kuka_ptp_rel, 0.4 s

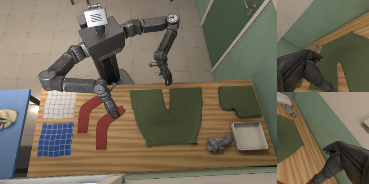R joints 127 46 -112 107 -97 69 -117, 545 -174 1157, 0 0 -100, 100 0 0, 81, tips 13 -10 103, 18 89 104, 3 90 105, -11 90 102, -24 88 86. L joints 111 66 -107 124 66 -69 63, 495 239 1061, 0 0 -100, -100 0 0, 81, tips 13 10 103, 18 -89 104, 3 -90 105, -11 -90 102, -24 -88 86. Torso joints 739. Base. Camera 895 -209 2217, -33 19 -92, 51 86 0

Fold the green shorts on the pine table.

R: PTP_REL {A1 0.19, A2 0.20, A3 0.03, A4 0.38, A5 -0.03, A6 0.12, A7 0.17}
L: PTP_REL {A1 0.12, A2 0.18, A3 0.05, A4 0.36, A5 -0.03, A6 -0.17, A7 0.14}
SET_base({forward 84.8, left 39.2, turn_left 13.68})
